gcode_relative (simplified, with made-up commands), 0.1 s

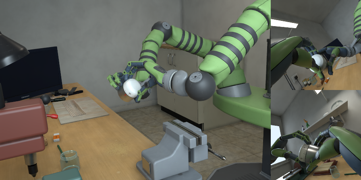R 777 96 197, 34 93 -12, 70 -16 70, 65, tips 15 -5 146, 23 75 144, 6 74 144. L 762 127 211, 38 -74 -55, -16 53 -83, 62, tips 15 -2 145, 23 -79 144, 5 -80 144. Camera 1087 916 413, -37 -90 -24, -91 40 -7

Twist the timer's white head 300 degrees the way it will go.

T1 G91 G1 X0.0 Y0.0 Z0.0 A0.0 B0.0 C0.0 S49.7
T2 G91 G1 X0.4 Y0.4 Z0.5 A4.3 B-7.1 C-6.0 S47.4
